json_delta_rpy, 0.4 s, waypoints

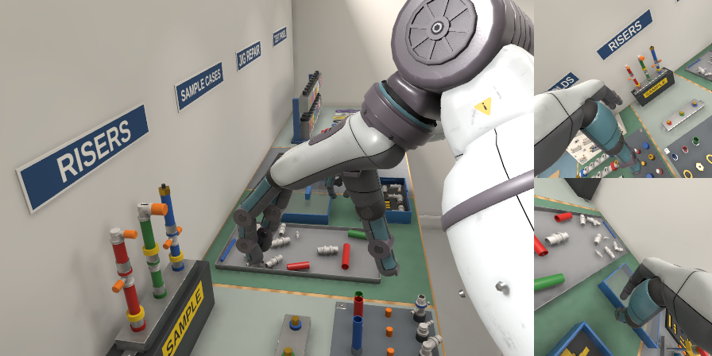R 714 -430 85, 12 -18 -98, 92 39 4, 9, tips 21 37 153, 24 78 155, 9 54 93. L 584 418 445, 0 0 -100, -100 0 0, 119, tips 22 14 152, 30 -130 154, 6 -130 154. Base. Camera 494 798 714, 33 -85 -41, -94 -33 -6

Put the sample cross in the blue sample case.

{"right": {"position": {"x": 96.3, "y": 131.0, "z": -2.9}, "rotation": {"roll": 3.5, "pitch": 3.9, "yaw": 17.2}, "thumb": {"thumb_x": 0.2, "thumb_y": -0.1, "thumb_z": 0.0}, "index": {"index_x": -0.8, "index_y": -0.4, "index_z": 0.0}, "middle": {"middle_x": 0.1, "middle_y": -0.1, "middle_z": -0.7}}, "left": {"position": {"x": 0.4, "y": 0.0, "z": -0.1}, "rotation": {"roll": -0.1, "pitch": 0.0, "yaw": 0.0}}, "base": {"forward": 0.1, "left": -0.1, "turn_left": 0.0}}
